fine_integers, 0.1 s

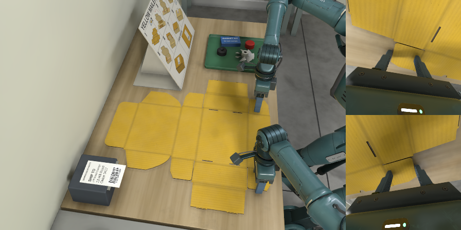R 356 -98 14, 0 6 -100, -7 -100 -6, 61. L 354 241 15, -1 -6 -100, 9 -99 6, 60. Base. Camera 504 871 909, 12 -69 -72, -99 -17 0
35636,-9789,1439,-30814,1098,46,6070,35433,24071,1451,30786,1318,-173,6028,0,0,0

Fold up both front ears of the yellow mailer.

35736,-9380,1420,-30632,1060,1125,5991,35506,23568,1487,30541,1205,-1215,5970,0,0,0
